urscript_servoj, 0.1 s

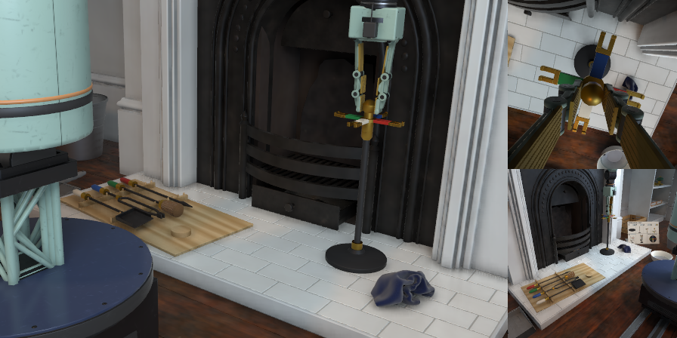R joints 21 68 86 0 26 152, 836 -306 494, 0 0 -100, 14 -99 0, 34. Torso joints 9. Base. Camera -619 -953 794, 79 54 -30, 58 -82 3
servoj([0.3612, 1.1901, 1.5060, -0.0073, 0.4492, 2.6497])
rq_move(206)
set_torso([0.009])
set_base([0.000, 0.000, 0.0000])

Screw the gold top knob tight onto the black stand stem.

servoj([0.3616, 1.1891, 1.5059, -0.0048, 0.4510, 2.9139])
rq_move(255)
set_base([0.000, 0.000, 0.0002])
